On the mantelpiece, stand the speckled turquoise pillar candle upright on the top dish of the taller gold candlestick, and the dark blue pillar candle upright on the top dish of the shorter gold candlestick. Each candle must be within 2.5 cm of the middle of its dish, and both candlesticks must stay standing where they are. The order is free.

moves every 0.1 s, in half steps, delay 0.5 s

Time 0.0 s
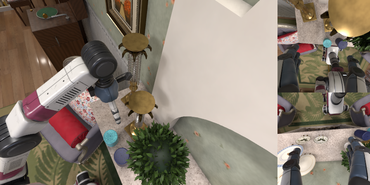C557 R520627198500600500452500588126t500425645i523574647m500574647r477574647e476604142 L484627315500600500548500412126t500576645i523426647m500426647r477426647e425608280

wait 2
Le492500512
Le488498519
Le488500519
Lt500496500i500504500m500504500r500504500
L499506498501508496500t500488500i500512500m500512500r500512500e476488505
L497510497504516493500t500488500i500512500m500512500r500512500
L492514498506524487500t500496501i500501500m500501500r500501500e440470497
L490518497506530485500t500490502i500503501m500503501r500503501e430470499
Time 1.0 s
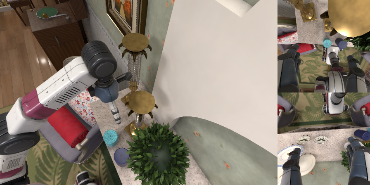C557 R520627198500600500452500588126t500425645i523574647m500574647r477574647e476604142 L484627315500600500547500412126t500576645i523426647m500426647r477426647e423608282

L490522497505532483500t500500499i500502500m500502500r500502500e427474502
L490526497504530480500t500499499e418488541
L490526497504530480500t500500498i500502499m500502499r500502499e412512589
L490522499504532478500t500492501i500503500m500503500r500503500e418528603
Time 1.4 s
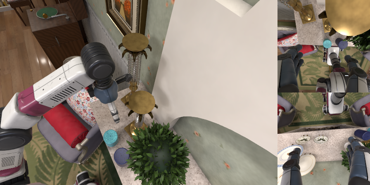C557 R521627198500600500452500588126t500425645i523574647m500574647r477574647e476604142 L484628315503600501542500409113t500566645i523436647m500436647r477436647e418606283

L490522499500530477500t500499500i500500499m500500499r500500499e427536594
L488526497498530477500t500494501i500503500m500503500r500503500e435540581
L488530497498530477500t500503499i500499500m500499500r500499500e441548577
L490530497498528477500e446558578
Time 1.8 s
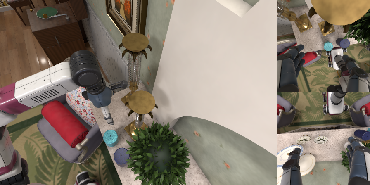C557 R521627197500600500453500588126t500425645i523574647m500574647r477574647e477604142 L482633314515599503521500402107t500563646i523439647m500439647r477439647e402601286

L490532499496528476500i500498500m500498500r500498500e452568580
L488534499493528475500e457578577
L488536497491526474500e460588574
L488538499491524473500e464596569
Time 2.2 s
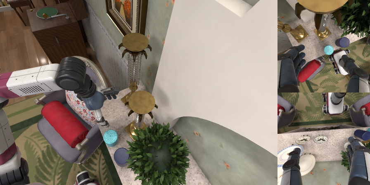C557 R520627198500600500452500588126t500425645i523574647m500574647r477574647e476604142 L480638313532595499498500400102t500560646i523441647m500441647r477441647e387608307

L488540499489522472500e464600560
L486540498487522471500e465600550
L486542498487520471500e460594538
L486544498485518471500
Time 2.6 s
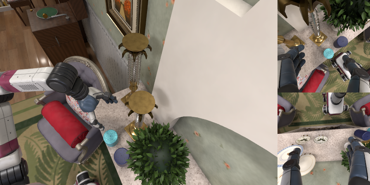C557 R520627198500600500452500588126t500425645i523574647m500574647r477574647e476604142 L478645313548587489476500403105t500562645i523439647m500439647r477439647e376622323

L487546496484516470500
L487548496482514470500
L486548498482510470500
L485550496480510469500
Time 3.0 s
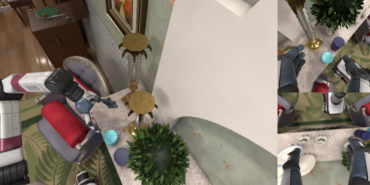C557 R520627198500600500452500588126t500425645i523574647m500574647r477574647e476604142 L476653312562574473460500408106t500563645i523439647m500439647r477439647e368643336

L485554494480508469500
L489556495481506472500
L493558496484504477500
L497554495488502484500
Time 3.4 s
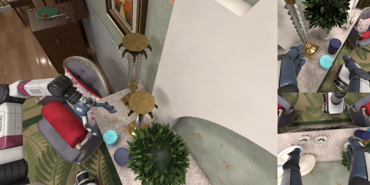C557 R520627198500600500452500588126t500425645i523574647m500574647r477574647e476604142 L473662311572555458450501414106t500563645i523439647m500439647r477439647e358662341

L499534498494502492500
hold
L500502500500500500500
hold
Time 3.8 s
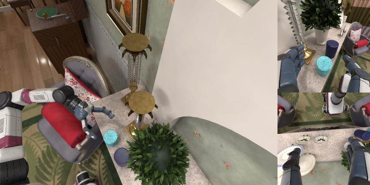C557 R520627198500600500452500588126t500425645i523574647m500574647r477574647e476604142 L470673310579531448445501417106t500563645i523439647m500439647r477439647e348677339

L501504498t500494500i500504500m500504500r500504500
L505528495i500505500m500505500r500505500
L512558489
L521576483i500505500m500505500r500505500
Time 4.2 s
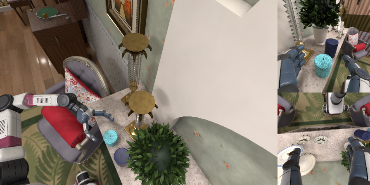C557 R520627198500600500452500588126t500425645i523574647m500574647r477574647e476604142 L470681309581522445444500417106t500563645i523439647m500439647r477439647e345682338

L529578479i500505500m500505500r500505500
L529564479t500498500i500505500m500505500r500505500
L523544484t500497500i500503500m500503500r500503500
L513522491t500496500
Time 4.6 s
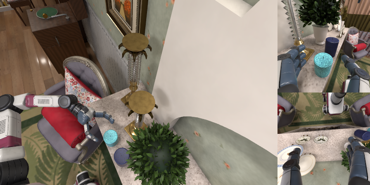C557 R520627198500600500452500588126t500425645i523574647m500574647r477574647e476604142 L471685308581522445444500417098t500558645i523443647m500443647r477443647e345682338

L505508497t500499500i500501500m500501500r500501500
Lt500493500i500505500m500505500r500505500
Lt500498500i500501500m500501500r500501500
Lt500497500i500503500m500503500r500503500
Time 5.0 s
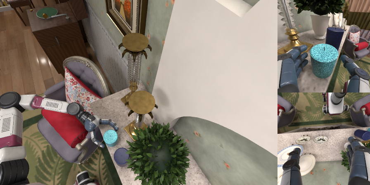C557 R520627198500600500452500588126t500425645i523574647m500574647r477574647e476604142 L477700304581522445444500417091t500557645i523448647m500448647r477448647e350679340

Lt500491500i500510500m500510500r500510500
Lt500489500i500512500m500512500r500512500
Lt500490500
Lt500497500m500499500r500499500
